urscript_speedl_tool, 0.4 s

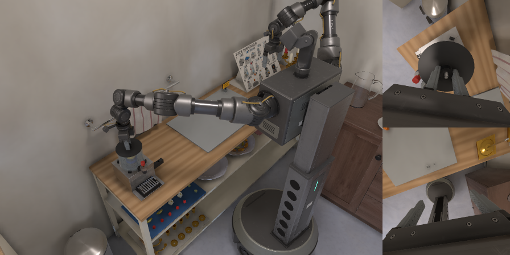R 422 919 1576, 0 100 0, 79 0 61, 110. L -359 1110 1131, 0 100 0, -4 0 100, 29. Base. Camera 2094, -2 66 75, 100 4 0

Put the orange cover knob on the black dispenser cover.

speedl(in_tool([0.000, 0.000, 0.000, 0.00, 0.00, 0.00]), a=5) # right
rq_move(0) # right
speedl(in_tool([0.001, 0.000, -0.016, -0.01, 0.00, 0.00]), a=5) # left
rq_move(164) # left
set_base([0.000, 0.000, 0.000])
